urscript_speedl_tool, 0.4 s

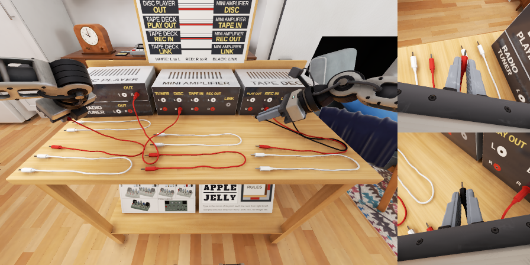R 216 285 412, -62 67 41, 55 0 84, 11. L -405 256 371, -67 67 31, 43 1 90, 11. Base. Head -1 41. Camera 344, 0 66 75, 100 0 0

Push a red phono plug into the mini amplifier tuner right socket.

speedl(in_tool([0.093, -0.019, -0.019, -0.44, -0.01, 0.41]), a=5) # right
rq_move(255) # right
speedl(in_tool([-0.029, 0.127, -0.183, -0.49, 0.01, 0.45]), a=5) # left
rq_move(254) # left
set_base([0.000, 0.000, 0.000])
set_head([0.00, 0.00])
